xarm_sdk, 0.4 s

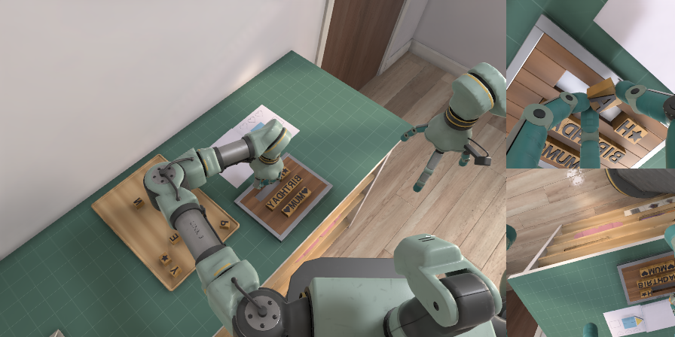R 423 -181 306, 0 0 -100, 0 100 0, 142, tips 0 -82 147, 71 41 147, -71 41 147. L 505 205 66, 7 7 -100, 88 46 9, 19, tips 0 35 147, 8 -5 148, -7 -5 147. Base. Camera -81 235 1046, 54 0 -84, 1 -100 1
right.set_servo_cartesian([423.3, -180.7, 306.4, 180.0, -0.2, 179.9])
right.set_gripper_position(850)
right.move_thumb(0.0, -81.8, 146.7)
right.move_index(70.7, 40.7, 146.7)
right.move_middle(-70.8, 40.7, 146.7)
left.set_servo_cartesian([505.2, 204.9, 66.1, 174.7, -2.0, 117.5])
left.set_gripper_position(111)
left.move_thumb(0.0, 34.7, 147.1)
left.move_index(7.5, -4.7, 147.8)
left.move_middle(-6.7, -4.8, 146.6)
base.move(0.0, 0.0, 0.0)

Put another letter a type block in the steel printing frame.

right.set_servo_cartesian([423.2, -181.3, 306.4, 179.9, -0.1, 179.9])
left.set_servo_cartesian([526.0, 149.8, 56.3, 173.0, -0.2, 137.4])
left.set_gripper_position(21)
left.move_thumb(0.0, 24.7, 144.6)
left.move_index(4.5, 1.1, 145.3)
left.move_middle(-3.0, 2.2, 143.1)
